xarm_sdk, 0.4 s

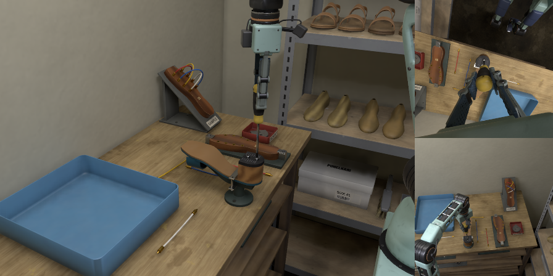R 434 -171 319, 0 0 -100, -52 85 0, 30. Base. Camera 127 677 657, 42 -79 -45, -88 -47 0
arm.set_servo_cartesian([434.1, -170.7, 318.5, -179.9, -0.3, -148.5])
arm.set_gripper_position(188)
base.move(0.0, 0.0, 0.0)

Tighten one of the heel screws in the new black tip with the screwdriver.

arm.set_servo_cartesian([432.6, -169.3, 318.4, -180.1, -0.2, -93.2])
arm.set_gripper_position(131)
